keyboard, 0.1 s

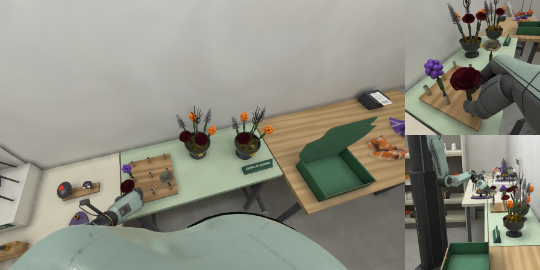R -317 827 300, -25 76 59, 90 -3 43, 8, tips 20 37 148, 21 75 150, 8 52 89, -13 49 80. Base. Head 33 53. Camera 936, 0 80 60, 100 0 0

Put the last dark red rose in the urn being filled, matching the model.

> x3 thumb 0 3 -1 index 0 -4 -1 middle 0 0 -3
